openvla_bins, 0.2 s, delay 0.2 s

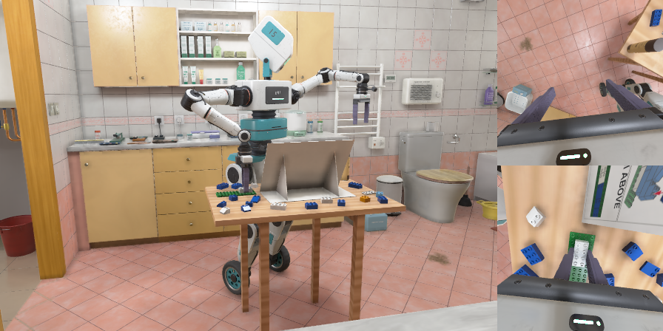R -15 111 1744, 1 98 19, 20 18 -96, 30. L 688 -270 2188, 1 98 19, -70 15 -70, 128. Base. Camera 475, -1 -98 -19

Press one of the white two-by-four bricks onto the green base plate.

128 132 130 128 128 128 0 128 128 128 128 128 128 255 128 128 128
